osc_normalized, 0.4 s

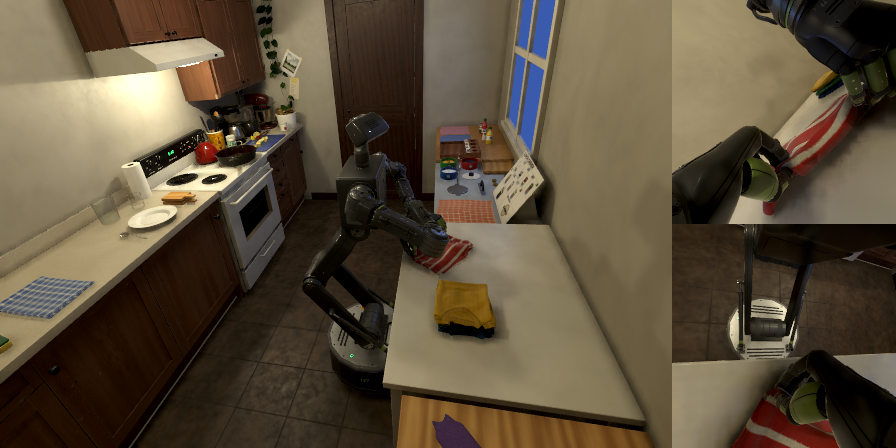R 242 -72 850, 41 -33 -85, -69 50 -53, 0, tips 17 43 122, 22 58 125, 5 57 124, -13 54 122, -28 56 109. L 346 87 847, 48 -35 -81, -56 59 -58, 0, tips 17 -44 121, 22 -58 125, 4 -57 124, -13 -53 122, -28 -56 110. Base. Camera 335 -1423 1795, -27 83 -49, 96 25 -11

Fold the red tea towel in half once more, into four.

[-0.029, 0.024, -0.008, -0.006, -0.005, 0.000, 1.00, 0.000, 0.000, 0.000, 0.000, 0.000, 0.000, 0.000, 0.000, 0.000, 0.000, 0.000, 0.000, 0.000, 0.000, 0.000, -0.030, 0.024, -0.006, -0.007, 0.007, -0.012, 1.00, 0.000, 0.000, 0.000, 0.000, 0.000, 0.000, 0.000, 0.000, 0.000, 0.000, 0.000, 0.000, 0.000, 0.000, 0.000, 0.000, 0.000, 0.000]
